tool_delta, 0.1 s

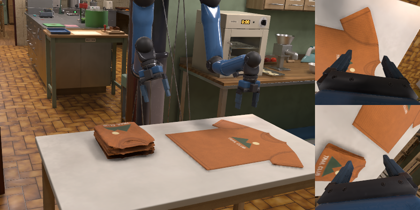R 25 442 1508, 30 90 -32, 89 -39 -25, 89. L 459 518 1709, 0 100 0, 90 0 44, 89. Base. Camera 642, 2 30 95, 100 -6 0

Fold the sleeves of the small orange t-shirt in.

R507501509503502485495 L498503503500500510496
